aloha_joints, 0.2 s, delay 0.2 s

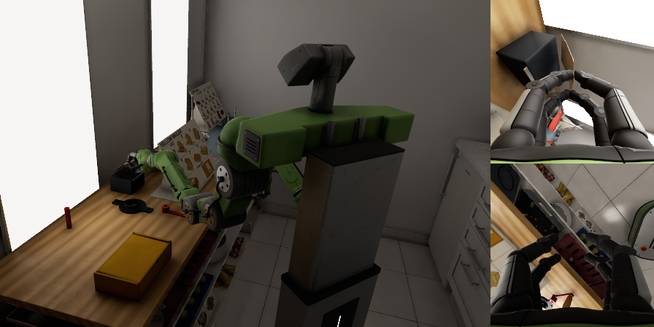R joints -6 -34 79 76 135 123 -38, 506 -167 90, 38 -1 -93, -93 0 -38, 39, tips 19 -27 146, 18 28 147, -18 28 147, -18 -28 146. L joints 0 26 26 54 144 46 22, 841 264 167, 90 26 -34, 28 25 93, 0, tips 19 7 146, 18 -5 146, -18 -9 146, -18 1 145. Torso joints 662. Base. Camera -644 688 848, 76 -52 -40, -53 -84 8
[0.001, 0.455, 0.457, 0.946, 2.508, 0.804, 0.391, 0.00, 0.019, 0.007, 0.146, 0.018, -0.005, 0.146, -0.018, -0.009, 0.146, -0.018, 0.001, 0.145, -0.098, -0.598, 1.386, 1.329, 2.353, 2.148, -0.657, 0.31, 0.019, -0.027, 0.146, 0.018, 0.028, 0.147, -0.018, 0.028, 0.147, -0.018, -0.028, 0.146, 0.662, 0.000, 0.000, 0.000]

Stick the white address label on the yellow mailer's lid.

[0.057, 0.118, 0.660, 1.252, 2.591, 0.973, 0.186, 0.00, 0.019, 0.001, 0.143, 0.018, 0.005, 0.142, -0.018, 0.002, 0.142, -0.018, -0.007, 0.141, -0.096, -0.598, 1.385, 1.328, 2.353, 2.147, -0.657, 0.31, 0.019, -0.028, 0.146, 0.018, 0.028, 0.147, -0.018, 0.028, 0.147, -0.018, -0.027, 0.146, 0.663, 0.000, 0.000, 0.000]
